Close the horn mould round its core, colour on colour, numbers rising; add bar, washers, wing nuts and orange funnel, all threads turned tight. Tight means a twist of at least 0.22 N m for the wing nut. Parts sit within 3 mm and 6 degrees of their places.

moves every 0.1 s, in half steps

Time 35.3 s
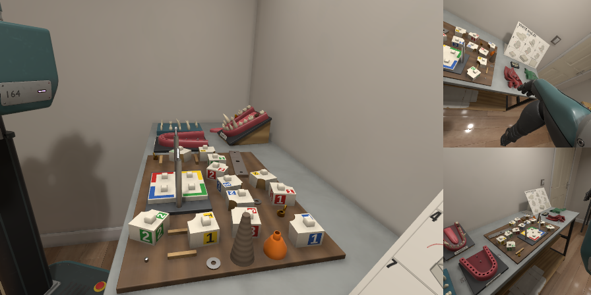C520 R425517302501600500598499478096t515488623i521606624m504606625r487607622l472604602e319464295

R500498502
B500500504
B500499514
R499500504 B499497528
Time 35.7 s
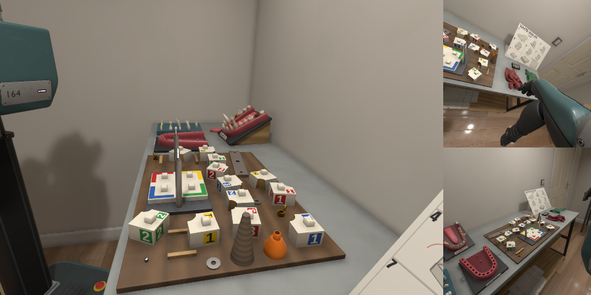C520 R427517304501600500598499480096t515488623i521606624m504606625r487607622l472604602e321464295

B499496542
B499495553
B499495562
B499494569
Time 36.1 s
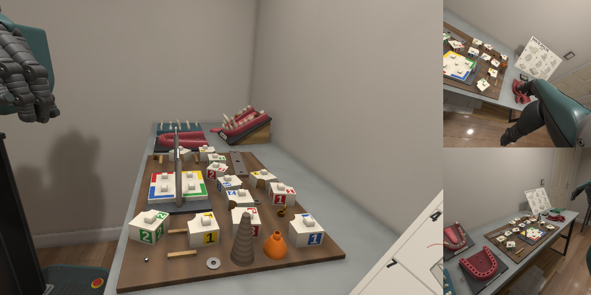C520 R440517314501600500600499494096t515488623i521606624m504606625r487607622l472604602e337464290

B499494573
B499494574
B499494573
B499494569
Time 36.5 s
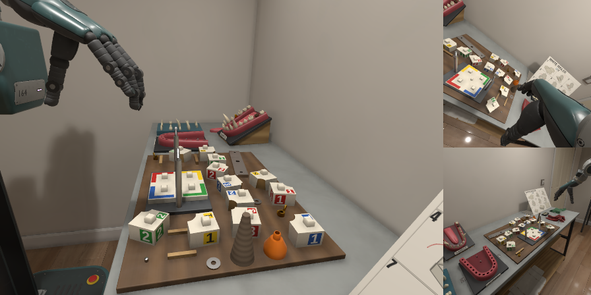C520 R458517335501600500599499517096t515488623i521606624m504606625r487607622l472604602e363464288

B499495561
B499496552
B499496541
B500497528
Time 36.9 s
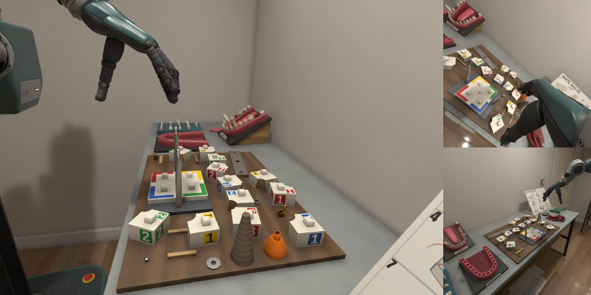C520 R468517353501600500594499534096t515488623i521606624m504606625r487607622l472604602e381464290

B500499513
hold
hold
hold
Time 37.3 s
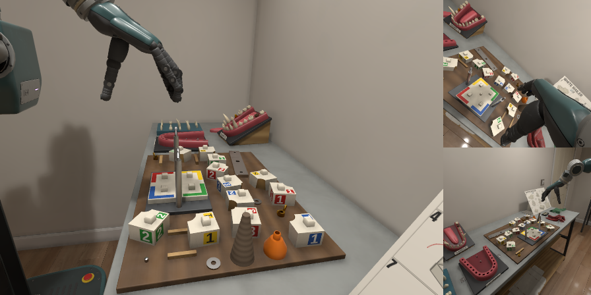C520 R468517355501600500594499535096t515488623i521606624m504606625r487607622l472604602e384464291

hold
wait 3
Rm500498500
Ri498500500m500481499r500489501l500498501
Ri496500500m500456485r500458494l502476507
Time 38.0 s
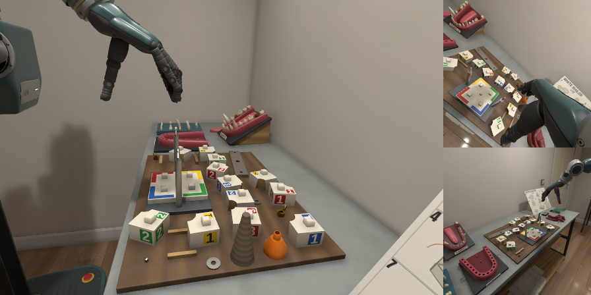C520 R468517355501600500594499535096t515488623i521606624m504601625r487604622l472604603e383464291

Ri495500500m502445462r502437467l506446496
Rm502459456r503450448l507439468
Ri498500500m502483469l505462455
Rl501489465
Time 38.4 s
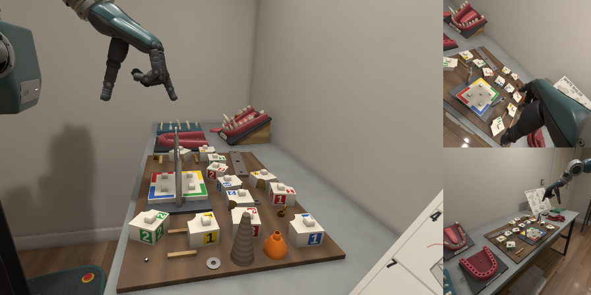C520 R468517355501600500594499535072t515488623i516604624m506545585r490540580l478541586e384464291

Rm500499494l500500486
Ri500499500m500500496r500501495l500501494
R507506497500498500500t500506501i500494501
R520518491500494500500t500511501i500489501
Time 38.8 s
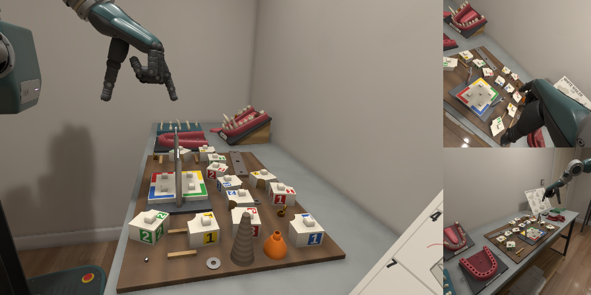C520 R469517354501600500594499535069t515489623i516603624m506544575r490540567l478539561e384464291

R541536480500488500500t500512501i500486498r500500499
R565554469500482500500t500511499i500486492
R578566463500478500500t500511493i500487484
R583570460500478498500t500512485i500489485
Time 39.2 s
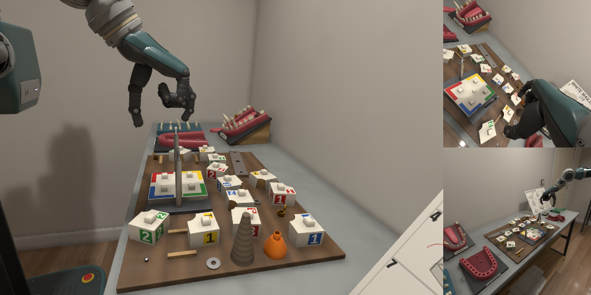C520 R482528348500600500588500547043t515505623i516583616m506544575r490540566l478539560e394475288

R583570458500478498500t501510484i501490491
R583570458498476498500t501509489i502489498
R583570458498476498500t501512495i501495500
R583570458498478498500t501510498i501495500
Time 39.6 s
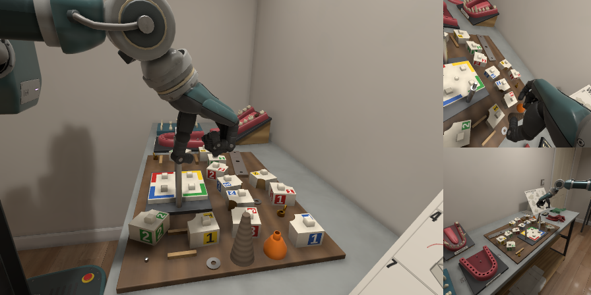C520 R501544338500600501579499561023t517519607i517570608m506544575r490540566l478539560e408499288

R577564461500480498500t499502499i500496499m500500499r500500499l500500499
R566554467500482498500t500505498i502488496m500500497r500500497l501501498
R548538477498484498500t500499500i500499500m501500500r500499500l501500500
R530524486496490497500t501502501m500500501r500500501l500500501
